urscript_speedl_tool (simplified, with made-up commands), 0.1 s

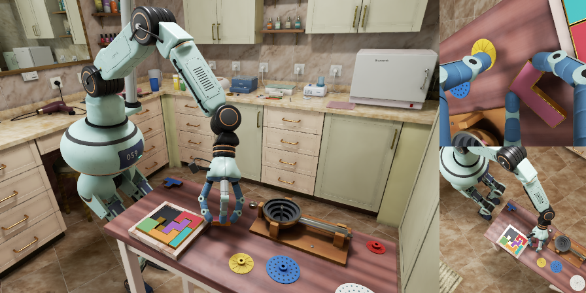R -11 436 515, -7 79 -61, -10 61 79, 51, tips 0 -34 146, 28 15 147, -30 17 146. Base. Camera 499, -2 42 91, 100 4 0

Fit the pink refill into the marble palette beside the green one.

speedl(in_tool([0.062, 0.053, -0.052, -0.01, -0.70, -1.41]), a=5)
rq_move(190)
set_thumb([0.000, 0.000, 0.000])
set_index([0.000, 0.000, 0.000])
set_middle([0.000, 0.000, 0.000])
set_base([0.000, 0.000, 0.00])
